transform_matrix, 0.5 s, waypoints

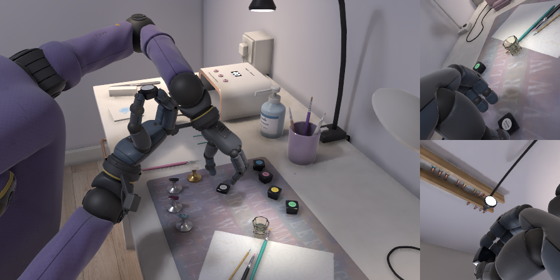R 456 199 296, 0 1 100, 34 94 0, 17, tips 16 24 105, 26 57 106, 7 57 106. L 517 373 49, 0 0 -100, -100 1 0, 36, tips 17 -14 105, 26 -66 107, 7 -66 107. Camera 785 -278 576, -36 77 -53, 91 42 1
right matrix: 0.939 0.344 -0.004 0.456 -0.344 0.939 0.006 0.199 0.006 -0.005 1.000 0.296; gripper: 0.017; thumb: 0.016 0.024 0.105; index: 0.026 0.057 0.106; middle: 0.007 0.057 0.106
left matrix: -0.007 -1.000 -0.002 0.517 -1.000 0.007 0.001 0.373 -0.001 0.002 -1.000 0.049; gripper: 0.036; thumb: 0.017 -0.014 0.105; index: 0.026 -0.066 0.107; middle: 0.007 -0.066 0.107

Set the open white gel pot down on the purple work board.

right matrix: 0.939 0.344 -0.004 0.455 -0.344 0.939 0.006 0.200 0.006 -0.005 1.000 0.296; gripper: 0.003; thumb: 0.018 0.041 0.100; index: 0.026 0.045 0.102; middle: 0.007 0.051 0.104
left matrix: -0.223 -0.975 0.005 0.522 -0.975 0.223 0.002 0.304 -0.003 -0.004 -1.000 0.240; thumb: 0.016 -0.014 0.105
